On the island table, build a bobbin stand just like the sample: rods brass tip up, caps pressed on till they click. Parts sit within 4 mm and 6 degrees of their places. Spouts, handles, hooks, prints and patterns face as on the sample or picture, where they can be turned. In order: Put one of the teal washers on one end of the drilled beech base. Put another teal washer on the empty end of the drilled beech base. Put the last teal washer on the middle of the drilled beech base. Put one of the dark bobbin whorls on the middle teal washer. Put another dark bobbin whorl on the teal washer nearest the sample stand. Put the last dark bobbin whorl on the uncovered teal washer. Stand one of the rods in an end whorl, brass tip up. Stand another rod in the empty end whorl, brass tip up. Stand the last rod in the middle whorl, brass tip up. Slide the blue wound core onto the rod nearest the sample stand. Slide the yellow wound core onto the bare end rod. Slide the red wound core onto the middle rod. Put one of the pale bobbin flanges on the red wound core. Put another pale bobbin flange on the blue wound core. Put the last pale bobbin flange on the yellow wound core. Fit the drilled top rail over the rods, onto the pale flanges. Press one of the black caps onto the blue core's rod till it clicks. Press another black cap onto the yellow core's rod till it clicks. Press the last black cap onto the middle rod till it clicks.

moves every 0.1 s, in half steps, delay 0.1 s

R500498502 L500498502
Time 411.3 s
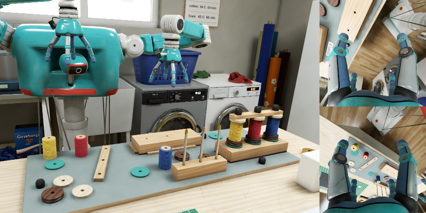C516 R427526464501600500598499519126t500427623i572500623m500572623r428500623e356484456 L512546500501600500402500480126t500573623i573500623m500427623r427500623e548504563

B500500502
B500500506
B500500514
B500500522
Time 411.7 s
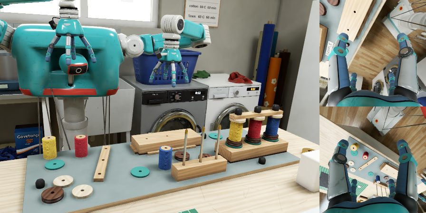C516 R428526464501600500598499520126t500427623i572500623m500572623r428500623e357484456 L512546501501600500402501480126t500573623i573500623m500427623r427500623e547504563

B500501528
B500502533
B500503539
L502498500 B500504545
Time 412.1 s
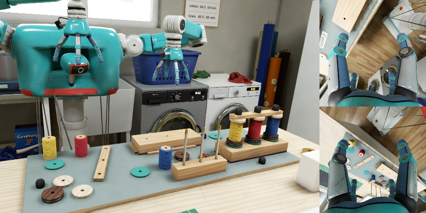C516 R433526467501600500596499527126t500427623i572500623m500572623r428500623e363484453 L515546510501600500404500473126t500573623i573500623m500427623r427500623e545504574

R502498500 B500505550
L500498502 B500506554
B500508558
B501510563
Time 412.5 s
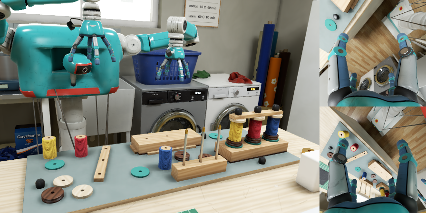C516 R444526472501600500591499541126t500427623i572500623m500572623r428500623e377485448 L518546526501600500409500459126t500573623i573500623m500427623r427500623e538505595

R500498502 B500511567
B500513567
B500516573
L500498502 B501518576
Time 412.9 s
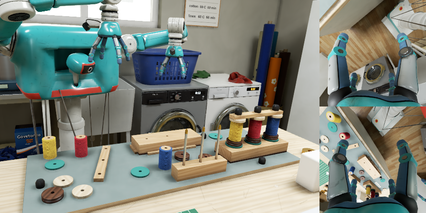C516 R459526483501600500579499561126t500427623i572500623m500572623r428500623e396485444 L518546553501600500421500439126t500573623i573500623m500427623r427500623e525505621

R502498500 B501520575
B501522577
B503524581
B504527584
